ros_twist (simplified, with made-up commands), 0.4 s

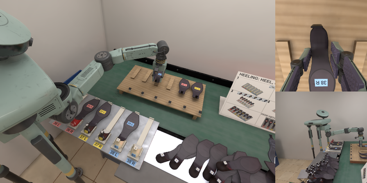R 855 -100 112, 0 0 -100, -32 95 0, 38. Base. Camera 145 -527 783, 54 46 -70, 68 -74 3

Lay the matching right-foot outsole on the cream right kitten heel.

twist: {linear: {x: -0.186, y: -0.099, z: 0.055}, angular: {x: 0.00, y: -0.01, z: 0.00}}
gripper: {position: 0.028}
cmd_vel: {linear: {x: 0.000, y: 0.000}, angular: {z: 0.000}}
